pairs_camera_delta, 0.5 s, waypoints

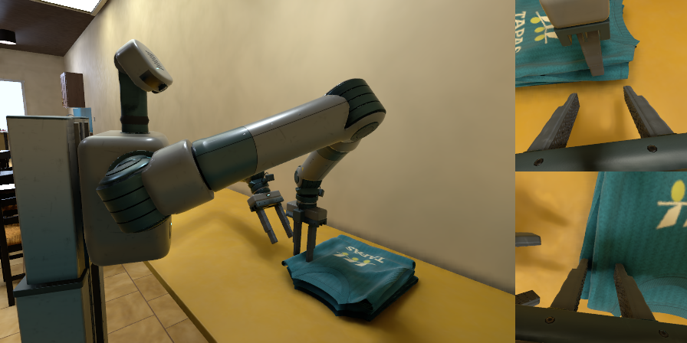R 148 270 907, -3 98 18, 66 16 -74, 42. L 85 227 969, 40 85 -33, -75 10 -65, 71. Base. Camera 1293, 3 -98 -18

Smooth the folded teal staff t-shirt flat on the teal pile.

R: position x=+0 y=+3 z=+0 grip=-7 | L: position x=+0 y=+0 z=+0 | base forward=+0 left=+0 turn_left=+0.0
